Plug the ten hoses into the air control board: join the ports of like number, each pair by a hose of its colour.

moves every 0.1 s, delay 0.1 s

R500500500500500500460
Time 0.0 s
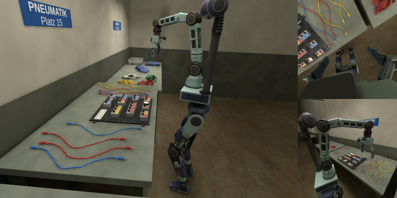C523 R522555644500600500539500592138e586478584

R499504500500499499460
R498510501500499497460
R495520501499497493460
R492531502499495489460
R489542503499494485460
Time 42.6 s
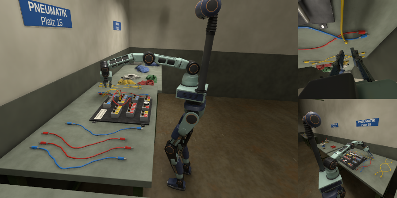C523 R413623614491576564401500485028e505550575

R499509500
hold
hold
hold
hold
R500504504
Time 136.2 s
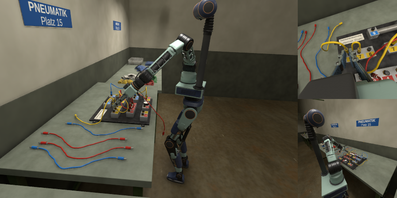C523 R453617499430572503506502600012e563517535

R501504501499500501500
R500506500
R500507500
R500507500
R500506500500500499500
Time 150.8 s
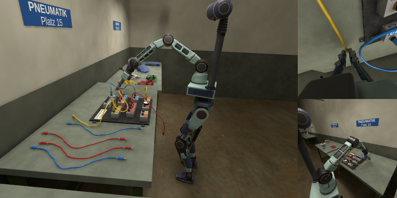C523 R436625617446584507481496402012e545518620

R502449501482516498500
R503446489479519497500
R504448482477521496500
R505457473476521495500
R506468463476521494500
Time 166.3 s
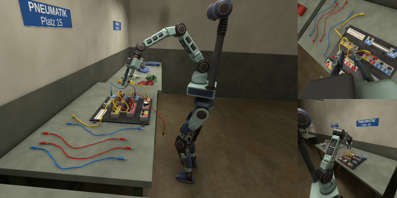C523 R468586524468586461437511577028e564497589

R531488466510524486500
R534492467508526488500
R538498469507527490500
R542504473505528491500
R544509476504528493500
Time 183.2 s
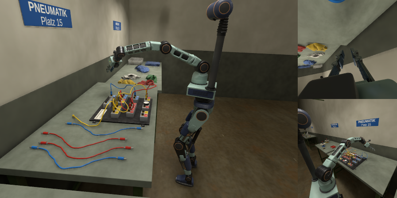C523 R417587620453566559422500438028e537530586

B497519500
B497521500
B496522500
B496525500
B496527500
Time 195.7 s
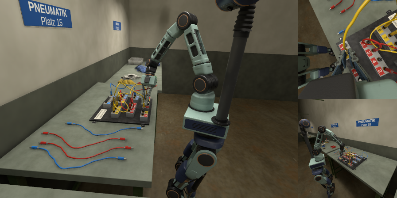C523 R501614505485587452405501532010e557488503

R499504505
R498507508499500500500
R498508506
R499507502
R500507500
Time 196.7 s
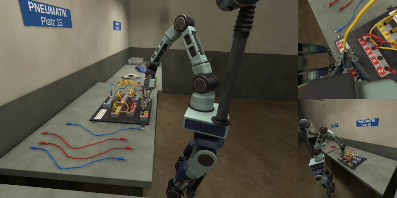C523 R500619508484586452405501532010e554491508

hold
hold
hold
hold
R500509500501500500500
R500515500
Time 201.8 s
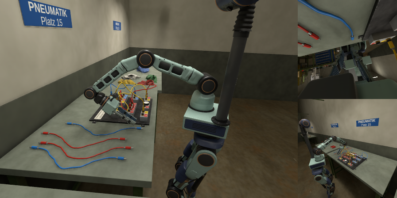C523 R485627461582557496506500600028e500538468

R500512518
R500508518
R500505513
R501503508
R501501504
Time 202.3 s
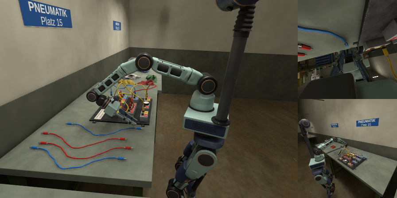C523 R485631468582557495506500600028e499540472

R500500502
hold
hold
R504502499
R509504498500501500500
R513508497
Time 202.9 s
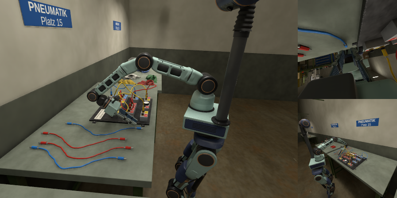C523 R486631469582558495506500600028e500540472

R514510498
R509512498
R504512499
R501510500
R500506500
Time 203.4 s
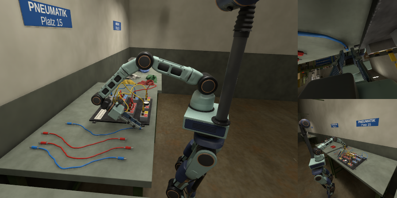C523 R491637468582558495507500600028e500539472

R500503500
hold
hold
R500501500500501500472
hold
hold
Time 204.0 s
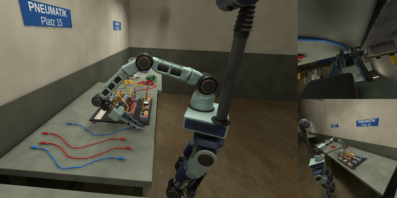C523 R491638468582557494507500600026e499540472

hold
hold
hold
hold
hold
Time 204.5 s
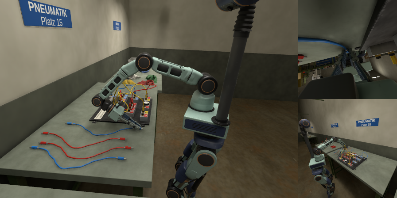C523 R491638468582557494508500600012e499540472

hold
hold
R499495497
R499488493
R498478486500499502500
R497469481500499504500
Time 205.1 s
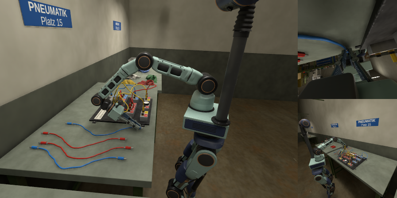C523 R491635466581558494508500600012e501536470

R494459482501500507500
R490452486501500510500
R487446493500500515500e531447494
R486443500500500518500
R482446504501500519500
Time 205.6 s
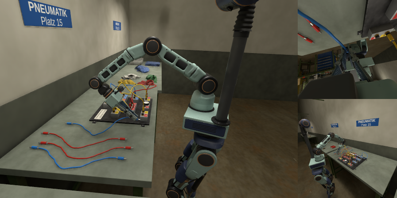C523 R486613459570571496507499600012e511516467

R476453507501500520500
R465463509501500521500
R457473512501500521500
R451479513502500521500
R449478514502500522500
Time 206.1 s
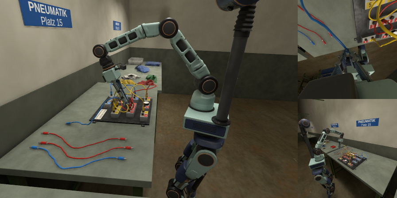C523 R471590463538592498507500600012e527498468

R451473516501499523500
R454469519501499523500
R456471526501500523500
R458477532501500523500
R458484540501500523500
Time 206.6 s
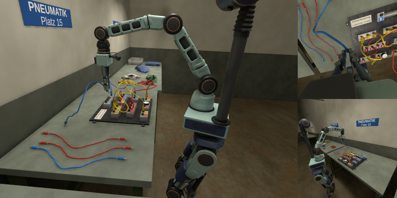C523 R443574476494600502507499600012e535492472

R458490545501500523500
R458492546501500522500
R460493548502500522500
R468496550502500519500
R478499552501500515500
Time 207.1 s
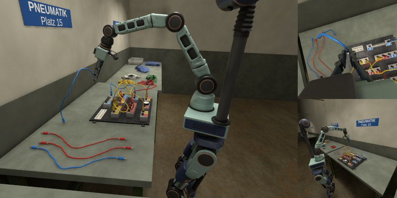C523 R421568501455589505507498600012e537491481

R491503556500500510500
R501505559500500505500
R508506561
R512507560
R516509558500499500500
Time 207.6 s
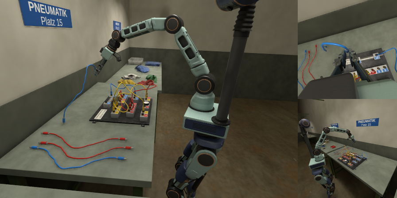C523 R420569532445583506507498600012e538494496

R519509555500496500500
R526513550500492499500
R534517541500487498500
R542521535500482498500
R547524529500478497500
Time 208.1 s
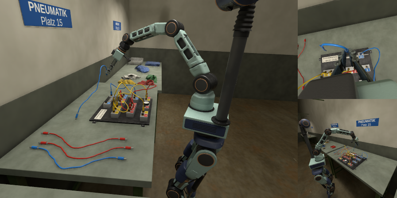C523 R433575557445584499495498600012e542498510

R544529525500476498500
R537534520499476499500
R527542516498476501500
R517547511498478502500
R507547505499482502500
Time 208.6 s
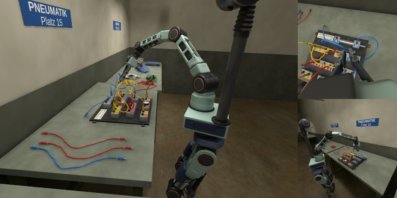C523 R456596570453584473450499586012e549513533

R501543502500486502500
R500532500500492501500
R500522500500496501500
R500512500
R500507500
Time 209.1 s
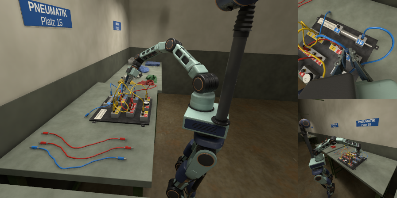C523 R457613571457583464435499576012e547525540

hold
hold
hold
R500500500
hold
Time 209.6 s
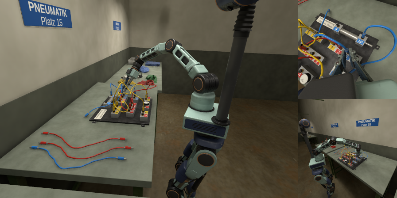C523 R457615571456583464435498576012e547525540

R500501500499500500500
R500503500498500501500
R500505501498500501500e498505501
R500507501
R500508500
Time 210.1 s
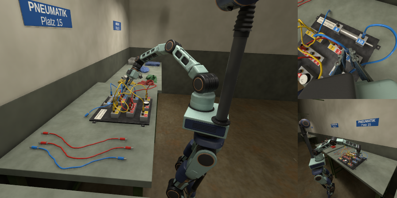C523 R457616571456581463435499576012e546527541

R500507500
R500506500
R500505500
R500504499501500499500
R500505499
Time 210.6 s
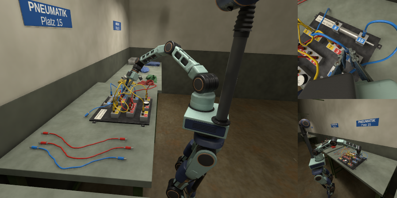C523 R457619571456581462435499576012e546529541

R500505500
R500505500
hold
hold
hold
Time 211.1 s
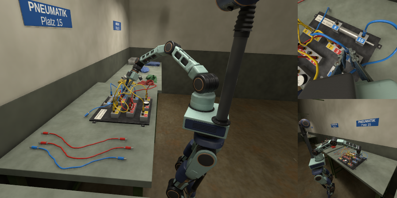C523 R457620571456582463435499576012e545529541

R500509500
R500513500
R500515500501500499500
R499516499501500498500
R499519499
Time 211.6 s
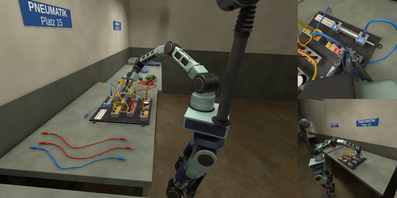C523 R457621571455582463434498576012e545530542

R499521499
R499522499
R499520499
R499519499502500497500
R499517499
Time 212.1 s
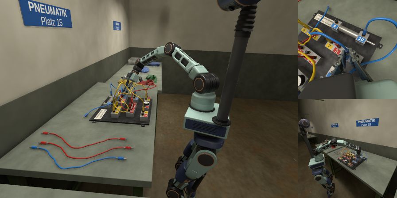C523 R457622571455581463434499576012e545531542

R500510500501500498500
R500503500500500499500
R500499500499500499500
R500496500499500500500
hold
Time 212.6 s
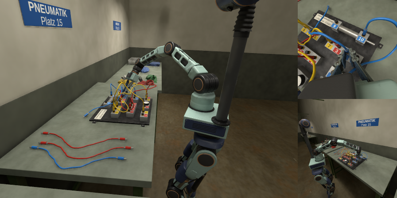C523 R457622571456582463434499575012e545530542

hold
R500496500500500500516
hold
hold
R501502500499500500500
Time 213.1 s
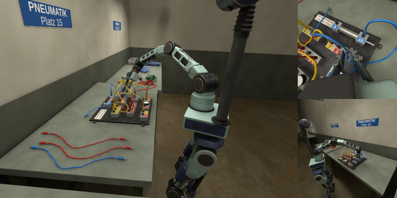C523 R456621571456582463434499575028e545529542

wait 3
R500500500
hold
hold
R501497501
R503492502
R504485505
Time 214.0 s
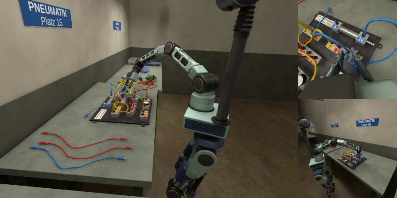C523 R457620572456581462434500575028e546529542

R503479507
R500473509
R497470511
R493469513
R490473513
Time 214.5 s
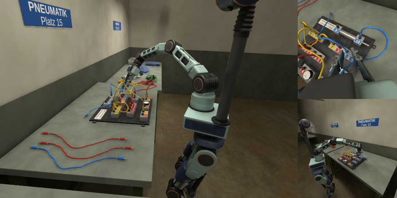C523 R457608576456581462434499575028e546527541

R488476512
R488479512
R491485509
R495492505
R498497502
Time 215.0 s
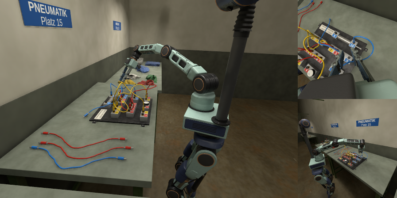C523 R452595582456581462434500575028e539537542

R499499501
hold
hold
R500496499499503499500
R499491497497507498500
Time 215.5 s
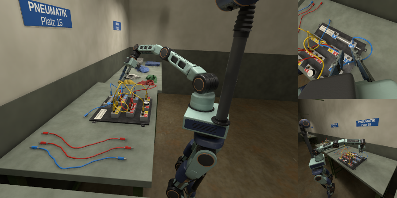C523 R452594583456581462435500576028e539537541

R495487491495512496500
R491487484492516494500
R485490475490520492500
R481494467489523491500
R478497461488524491500
